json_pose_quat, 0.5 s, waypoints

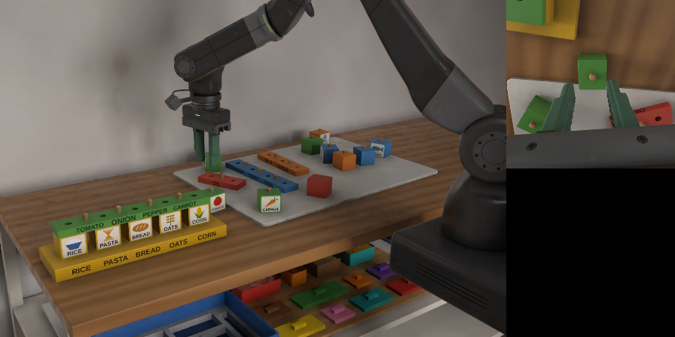R 578 298 129, 0 0 -100, 97 23 0, 34. Base. Camera -518 902 541, 79 -52 -33, -55 -83 1
{"arm": {"position": [0.578, 0.298, 0.129], "rotation": [0.000, -0.619, -0.785, 0.001], "gripper": 0.034}, "base": [0.000, 0.000, 0.000]}

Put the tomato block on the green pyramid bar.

{"arm": {"position": [0.585, 0.275, 0.122], "rotation": [-0.001, -0.619, -0.785, 0.001], "gripper": 0.060}}
